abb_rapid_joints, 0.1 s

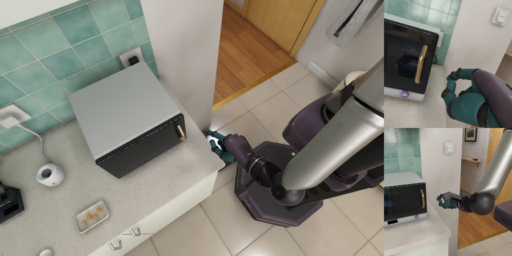R joints -96 32 4 114 105 -74 -10, 194 431 104, 48 32 -82, 87 -24 42, 0, tips 33 78 94, 29 110 121, 5 40 64, -10 38 59, -22 38 55. Torso joints 645. Camera 29 600 714, 40 -22 -89, -54 -84 -3
MoveAbsJ [-96.1,31.6,4.5,113.9,104.6,-74.3,-10.2], vmax, fine, tool0;
g_MoveTo 0.0;
Set_thumb [33.1,78.1,94.4];
Set_index [28.8,109.9,121.3];
Set_middle [5.4,39.9,63.9];
Set_ring [-9.6,38.0,59.0];
Set_little [-22.0,37.6,54.7];
Set_torso [644.9];

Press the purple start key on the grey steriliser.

MoveAbsJ [-95.1,40.6,7.7,107.2,101.1,-74.8,-16.3], vmax, fine, tool0;
Set_thumb [33.1,78.0,94.3];
Set_index [28.7,109.7,121.3];
Set_middle [5.5,39.9,64.5];
Set_ring [-9.5,37.2,59.7];
Set_little [-21.6,37.7,54.9];
